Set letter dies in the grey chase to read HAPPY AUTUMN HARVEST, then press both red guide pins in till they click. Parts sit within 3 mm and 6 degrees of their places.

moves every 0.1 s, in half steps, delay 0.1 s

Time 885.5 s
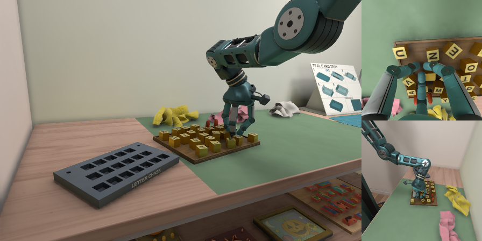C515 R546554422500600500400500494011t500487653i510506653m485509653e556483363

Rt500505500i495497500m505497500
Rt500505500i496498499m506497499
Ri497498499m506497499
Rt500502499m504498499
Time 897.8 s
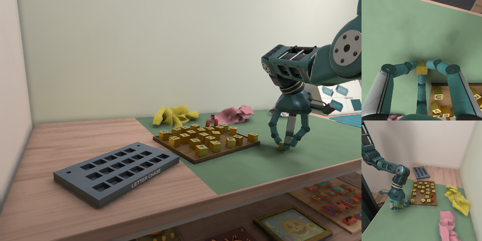C515 R581556410500600500401500487024t500479652i518510652m482510652e573493342

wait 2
Rt500504499i494496498m505497498
Rt500501500i499500500m501500500
Rt500499500i501500500m499500500
Rt500498500i501501500m499501500
Rt500498499i502501499m498501499
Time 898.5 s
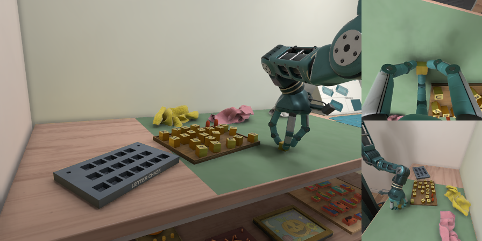C515 R581556410500600500401500487027t500478653i519511653m481511653e573493342

Rt500497499i502501499m498501499
Rt500498500m498501500
Ri502501500
Rt500499500i502501500m498501500
R500496500t500499500m498501500
R500490500t500498500
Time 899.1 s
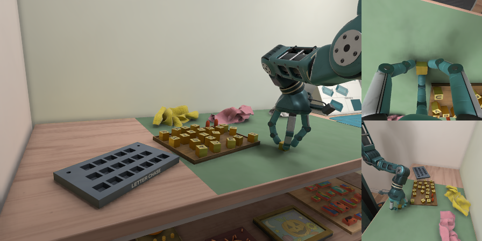C515 R581556410500600500401500487033t500475652i522513652m479512652e573493342

R500484500
R500482500501498501500
R501486501500492503500
R503490500497484508500
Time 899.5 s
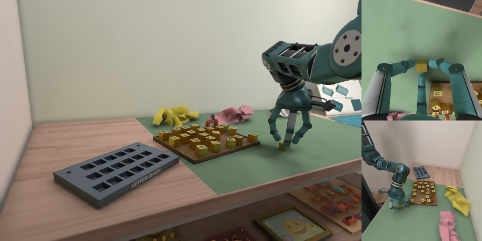C515 R581553410499600500401499487036t500473652i523513652m477513652e573493342

R504492502496476514500
R506494503496472517500
R504494504495468518500
R504494504493466519500
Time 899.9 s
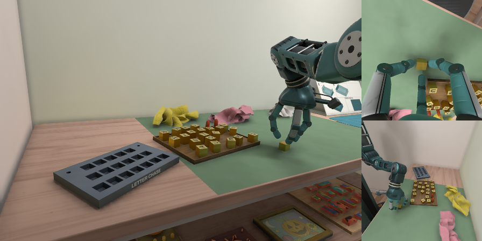C515 R582552410491600497404491472036t500473652i523513652m477513652e574493341

R505496506493466519500
R504498504493470517500
R503500503492476512500
R503500503492482510500
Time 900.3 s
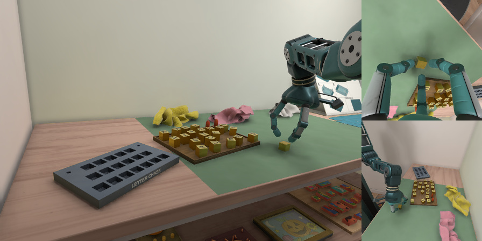C515 R582551411480597489415477452036t500473652i523513652m477513652e576493343

R503500503495488507500
R500502500498494504500
hold
R500502500500498500500
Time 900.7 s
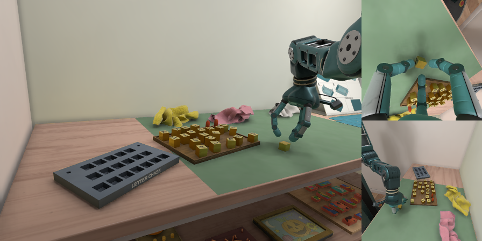C515 R583551411476596483422470445036t500473652i523513652m477513652e577492345

R500500500
hold
hold
hold
R500510500
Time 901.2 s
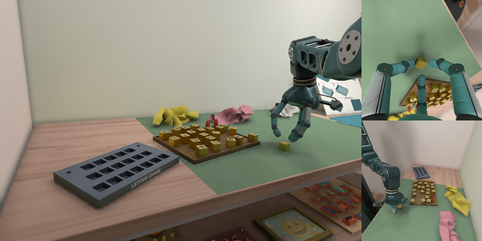C515 R583551411476596483422470444036t500473652i523513652m477513652e577492345

R500518500500498500500
R499522501
R500522503
R500520500
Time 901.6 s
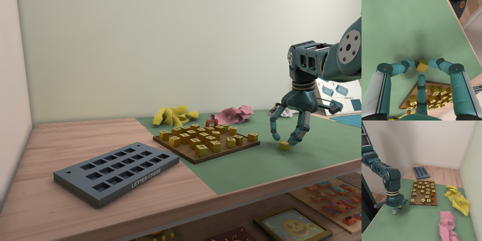C515 R582555411476595482423470444036t500473652i523513652m477513652e577492346

R500516500
R500510500
hold
hold
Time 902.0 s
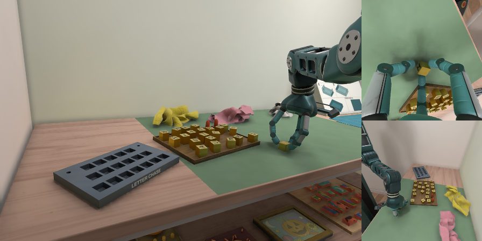C515 R583557411476596483423471443035t500475651i523513652m477513652e577492346

R499504499t500500501i498499500m502499500
Rt500503501i496498500m504498500
hold
Rt500503501i496498500m504498500
Rt500504500i496498500m504498500
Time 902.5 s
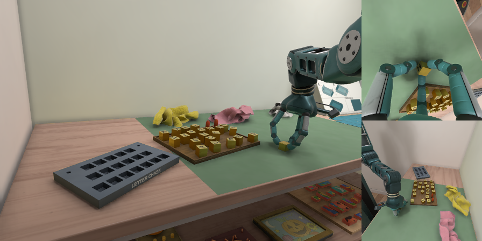C515 R583557411476596483423471443028t500478652i520511652m480511652e577492346

Ri496498500m499500500
Rt500504500i501500500
Rt500504501
hold
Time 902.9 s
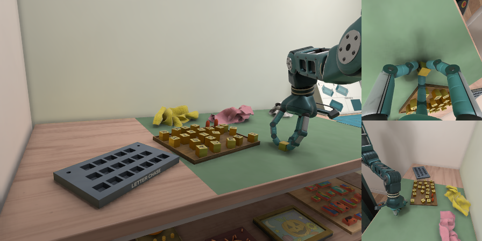C515 R583557411476596483423470443024t500483652i518510653m480512652e577492346

Rt500504500
Rt500505500
Rt500505500
Rt500505500
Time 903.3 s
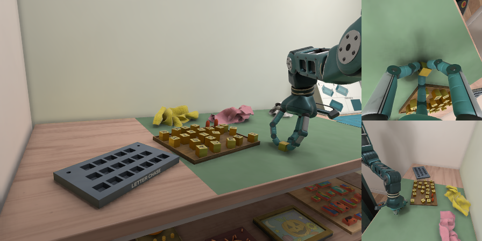C515 R583558411476596482423470444022t500488653i519511652m480512652e577492346

Rt500505500
Rt500506500
Rt500503499i496498499m504498499
Rt500505497i491495497m509495497
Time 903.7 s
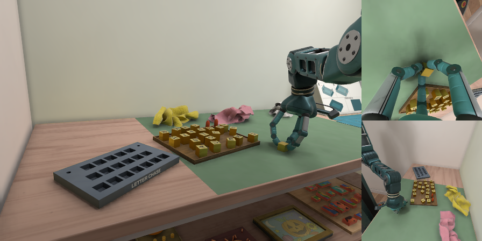C515 R583558411476596482423470444018t500494653i519511652m480512652e577492346

Rt500508495i487492495m513493495
Ri488493495
Rt500506497
hold
Rt500505497
hold
Ri489494494
R500494500
R500488500
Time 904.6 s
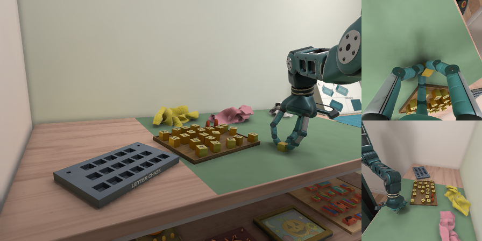C515 R583558411476596482423470444012t500496651i516510652m482510652e577492346

R500478500
R500474500
R499474499504500496500
R499480499508498490500
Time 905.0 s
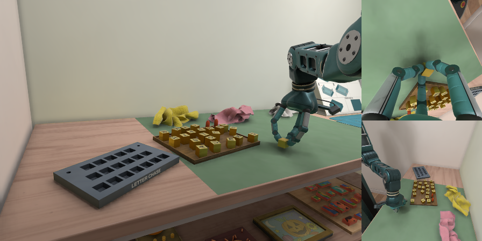C515 R583554411476596483423471443012t500496651i516509652m482510652e577492345

R496484498512496484500
R496486498517496477500t500504498m512493494
R494488497521496473500
R494490497523496471500
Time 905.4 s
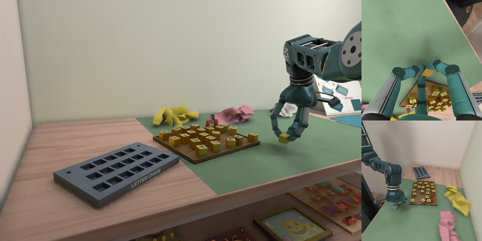C515 R582550411487599490422484440012t500496651i516509652m482510652e576494340

R493492495524494470500
R493494495524494470500
R495496494524494470500
R496498496524494470500
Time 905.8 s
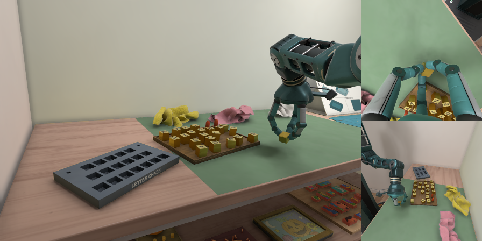C515 R582549411509599507423511437012t500496651i516509652m482510652e574495330

R496498496526494472500
R494498497526496472500
R496500496526496472500
R496504496527496470500
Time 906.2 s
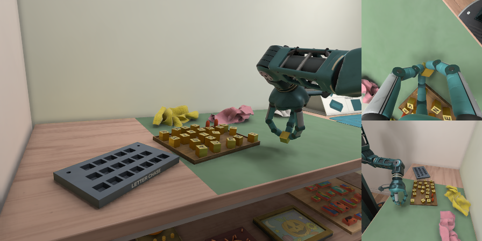C515 R581548411528592525431538439012t500496651i516509652m482510652e575495323

R496504496527494470500
R496504496526494472500
R497504494527494473500
R497506494527496473500
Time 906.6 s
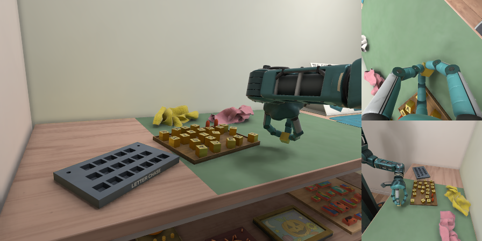C515 R581548410545578543444562446012t500496651i516509652m482510652e577495321

R496508496527496473500t500503498i488494494
R496508498524496476500
R496508498521496481500t500503499i488494494
R499508499516496485500i488494494
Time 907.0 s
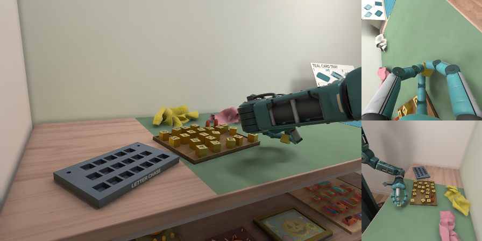C515 R581549410557559558459581458012t500496651i516509652m482510652e575495324

R499508499512498489500i488494494
R501506499507498493500i488494494
R500504500i488494494
R501506499i488494494
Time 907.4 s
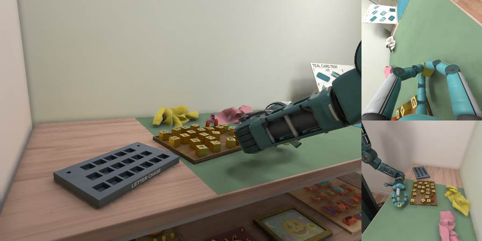C515 R580550410560548564467588465012t500496651i516509652m482510652e572495328

R500512500i488494494
R500520500i488494494
R500522500i488494494
R500520500i488494494
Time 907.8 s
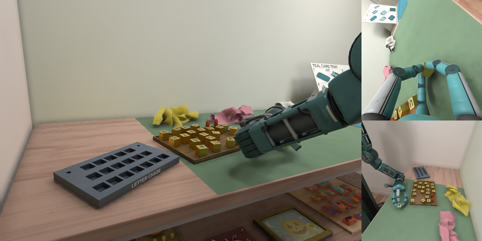C515 R581553410560548565468588465012t500496651i516509652m482510652e570495330

R500514500i488494494
R500514500i488494494
Ri488494494
R501510501497500500500i488494494
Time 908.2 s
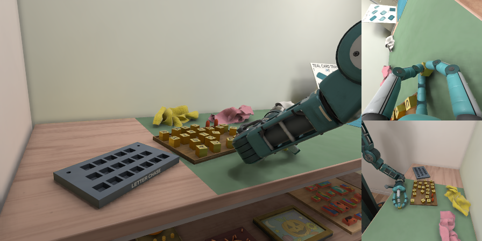C515 R580555409560547565468588466012t500496651i516509652m482510652e568494332

R503510503
hold
hold
R501506501
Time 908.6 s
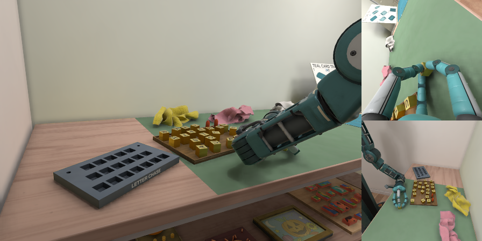C515 R580555409560546565468589466013t500495651i516509652m482510652e567494333

R501502501t500503499i491495496m509495496
R501502501t500501500i497498499m503498499
Rt500499500i501500500m499500500
Rt500498500m499501500
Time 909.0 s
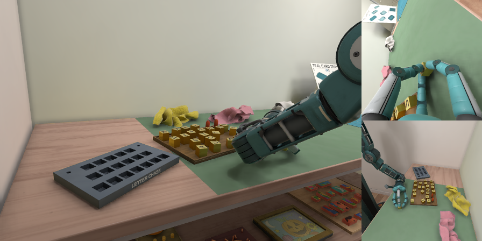C515 R580555409560547565468588466014t500495652i517510652m482510652e568495332

Rt500498500i501501500m498501500
Rt500497500i502501500
Rt500492500i505503500m495503500
Rt500478500i510506500m490506500
Ri508505500m491505500
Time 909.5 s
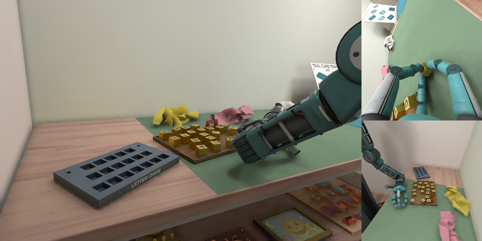C515 R580555409560547565468588465021t500491652i520511653m479512652e568495332

Rt500487500i504503500m495503500
Rt500497500i499500500m500500501
R499498499i497499500m503499500
R497498497i497498500m504498500
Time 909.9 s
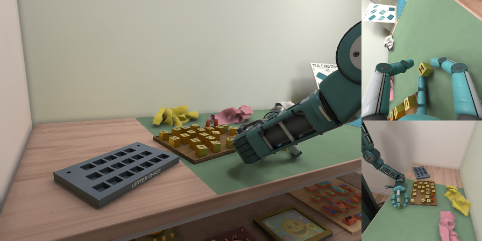C515 R580555409560547565468588465045t500472652i527515653m471516652e568495332

R495498494m504498500
R491494490
R485486484
R483478481
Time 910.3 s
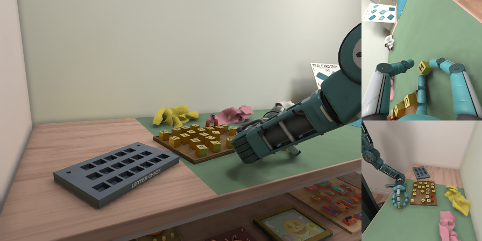C515 R579555408560547565468588465039t500472652i524514653m475514653e569495331

R484470482
R488464484
R491464490
R495470494
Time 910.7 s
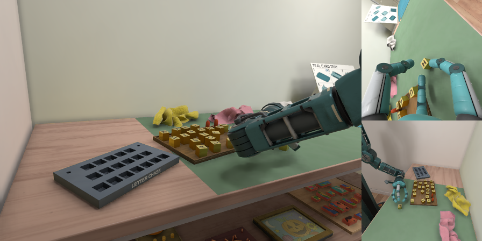C515 R576549404560547565468588465038t500472652i524514653m476514653e573495326

R499482499
hold
hold
hold
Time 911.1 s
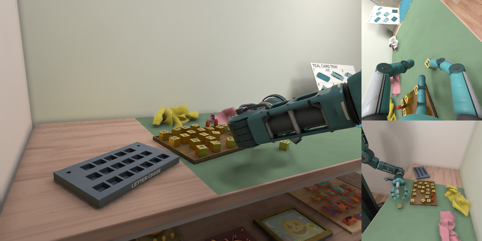C515 R575545404560548565468588465038t500472652i524514653m476514653e575495324

R503500503497500503500m501499500
R505498506491500508500t500503499i495497498m505497498
R508496509484500515500t500501501i498499500m502499500
R509496510479500519500t500501500i498499499m502499499
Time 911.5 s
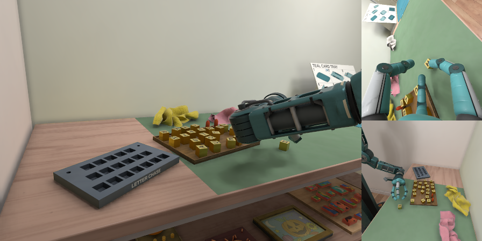C515 R576545405558552562465585461034t500474652i522513652m478512652e576495323

R511496512476500521500t500503499i495497498m505497498
R511496512475500526500t500501500i499500500m501500500
R512496513473500527500t500503499i496498499m504498499
R512496513472500525500t500506499i494497498m506496498
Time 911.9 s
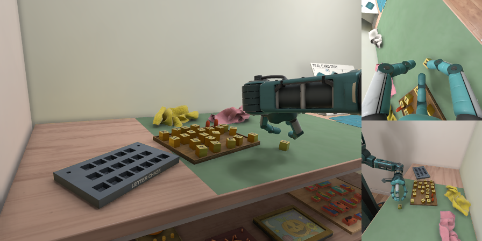C515 R578545407548571551451570448029t500476652i519511651m481511651e579495318

R511498515472500525500t500500501i501501501m500500501
R511500515472500525500i504502502m496502502
R512504513472500525500
R511508512473500527500
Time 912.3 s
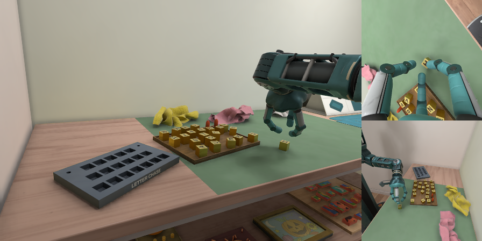C515 R580545409533588535440548435028t500476652i519511652m481511652e578495318

R509510510473500527500
R507512510472500525500
R507512507473498524500
R504512504475498523500
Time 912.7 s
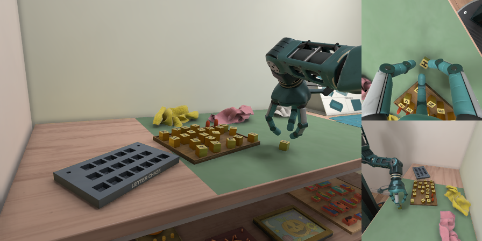C515 R581547411515598516434522428031t500476653i521512652m479512653e576495323

R503510503478500520500
R501510501484500515500
R501506501490500509500
R500504500494500505500
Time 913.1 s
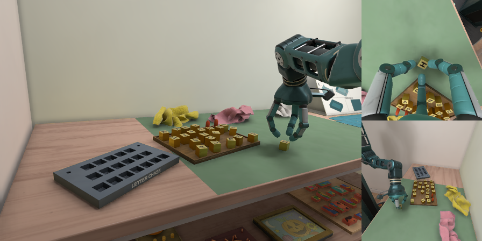C515 R581550411502600503433503426032t500476653i521512652m479512653e575495331

R500504500497500503500
R500504500499500501500
hold
hold
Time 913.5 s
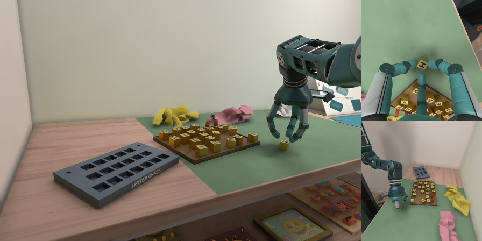C515 R581550411500600500433500426032t500476653i521512652m479512653e575495332

R500508497
R500516494
R500520494
R500520497
R500514500
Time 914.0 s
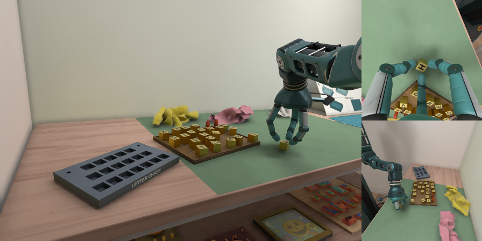C515 R581553410500600500433500426032t500476653i521512652m479512653e575495331

R500510500
R500506500
hold
hold
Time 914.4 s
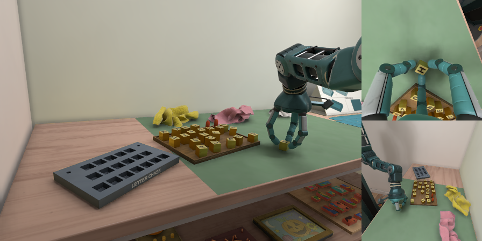C515 R581555410500600500433500426032t500476653i521512652m479512653e575495332

Rt500503500i498499500m503498500
R500500500499500501500t500505500i496498500m505497500
Rt500505500
Rt500505500i496497500m505497500
